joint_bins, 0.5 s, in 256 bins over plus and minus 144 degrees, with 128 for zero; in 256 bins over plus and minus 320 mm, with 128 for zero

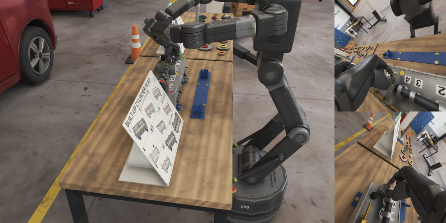R joints 91 10 -110 66 81 -105 150, 530 -141 186, 1 0 -100, -9 -100 0, 2, tips 16 35 124, 16 59 125, 6 45 63, -10 43 56, -22 41 51. L joints 83 20 -95 65 125 -82 -95, 461 50 187, -1 0 -100, 71 70 -1, 3, tips 15 -34 124, 16 -58 126, 7 -45 63, -10 -43 56, -22 -42 51. Torso joints 389. Base. Camera 190 1529 860, 17 -82 -55, -98 -19 -1

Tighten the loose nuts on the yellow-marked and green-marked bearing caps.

134 139 122 151 112 147 103 19 128 126 128 128 130 128 128 128 128 128 128 128 128 128 128 135 140 118 151 117 162 177 20 128 130 128 128 126 128 128 128 128 128 128 128 128 128 128 127 128 128 128
